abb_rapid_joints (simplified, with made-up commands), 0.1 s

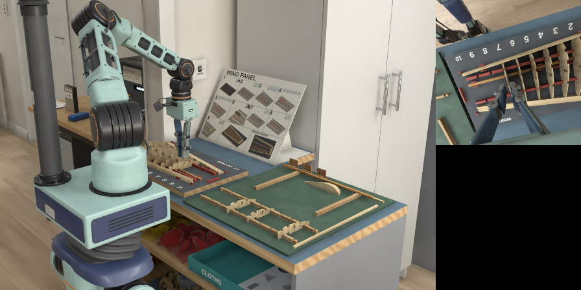R joints -73 52 -54 97 50 57 0, 450 308 81, 0 0 -100, -1 100 0, 12. Torso joints 431. Base. Camera -592 -1081 701, 62 72 -33, 76 -65 -1
MoveAbsJ [-73.4,52.5,-54.3,97.2,49.7,57.4,0.4], v10, fine, tool0;
g_MoveTo 12.0;
Set_torso [430.9];
Set_base [0.0,0.0,0.0];

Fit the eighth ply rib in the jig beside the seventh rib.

MoveAbsJ [-73.6,48.1,-56.7,101.1,47.2,57.9,-2.1], v300, fine, tool0;
Set_torso [430.0];
Set_base [0.1,0.0,0.0];
